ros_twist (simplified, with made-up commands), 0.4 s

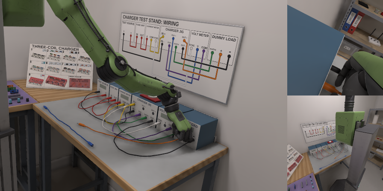R 431 -555 34, 18 6 -98, -31 -95 -11, 6, tips 18 31 106, 18 62 107, 6 43 74, -10 40 65. Base. Camera -522 -881 536, 83 47 -31, 52 -85 11

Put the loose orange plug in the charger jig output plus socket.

twist: {linear: {x: -0.021, y: -0.001, z: 0.050}, angular: {x: -0.08, y: 0.02, z: 0.02}}
gripper: {position: 0.007}
thumb: {thumb_x: 0.000, thumb_y: 0.000, thumb_z: 0.000}
index: {index_x: 0.000, index_y: 0.000, index_z: 0.000}
middle: {middle_x: 0.000, middle_y: 0.000, middle_z: 0.000}
ring: {ring_x: 0.000, ring_y: -0.001, ring_z: 0.003}
cmd_vel: {linear: {x: 0.000, y: 0.000}, angular: {z: 0.000}}
